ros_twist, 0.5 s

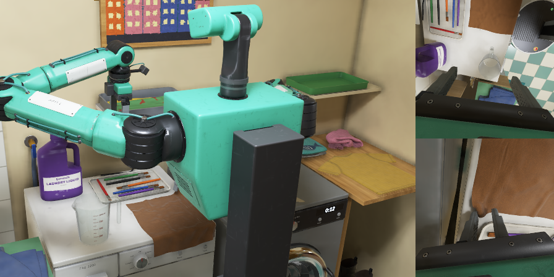R 610 -128 36, 9 22 -97, -42 89 16, 26. L 468 171 435, 10 0 -100, -100 1 -10, 101. Base. Camera -1005 691 991, 80 -47 -38, -49 -87 5

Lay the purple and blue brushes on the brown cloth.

right_twist: {linear: {x: -0.014, y: 0.015, z: 0.019}, angular: {x: 0.11, y: 0.14, z: -0.41}}
right_gripper: {position: 0.030}
left_twist: {linear: {x: -0.001, y: -0.001, z: 0.000}, angular: {x: 0.00, y: 0.00, z: 0.00}}
left_gripper: {position: 0.101}
cmd_vel: {linear: {x: 0.000, y: 0.000}, angular: {z: 0.000}}
